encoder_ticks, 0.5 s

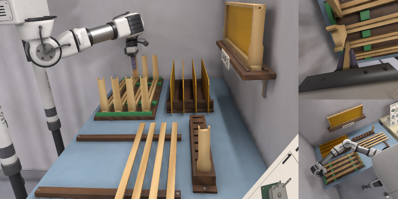R joints -36 97 -100 73 100 -83 108, 433 589 108, 1 0 -100, 0 -100 0, 9. Torso joints 647. Base. Camera 714 -818 458, -14 92 -36, 99 12 -7
1637,3156,912,2878,3180,1103,3278,9,647,0,0,2048

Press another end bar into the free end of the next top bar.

1639,3154,916,2880,3180,1100,3278,25,647,0,0,2048
